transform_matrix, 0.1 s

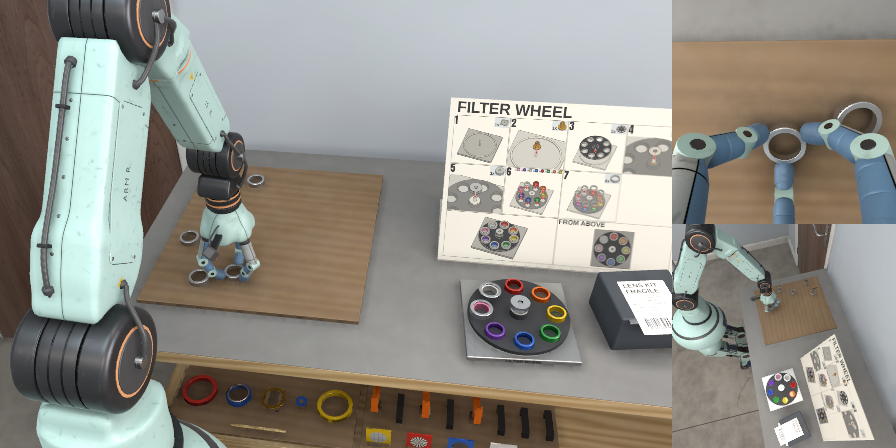R 376 -69 23, -1 0 -100, 60 80 0, 33, tips 0 -23 146, 21 12 146, -21 12 145. Base. Camera -483 -313 829, 78 5 -63, 5 -100 -2
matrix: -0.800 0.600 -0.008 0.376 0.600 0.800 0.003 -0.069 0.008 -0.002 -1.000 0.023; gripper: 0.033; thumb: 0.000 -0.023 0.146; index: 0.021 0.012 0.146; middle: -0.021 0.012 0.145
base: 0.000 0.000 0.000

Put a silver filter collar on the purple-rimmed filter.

matrix: -0.800 0.600 -0.008 0.376 0.600 0.800 0.004 -0.069 0.008 -0.002 -1.000 0.032; gripper: 0.018; thumb: 0.000 -0.014 0.142; index: 0.008 0.005 0.140; middle: -0.009 0.005 0.140
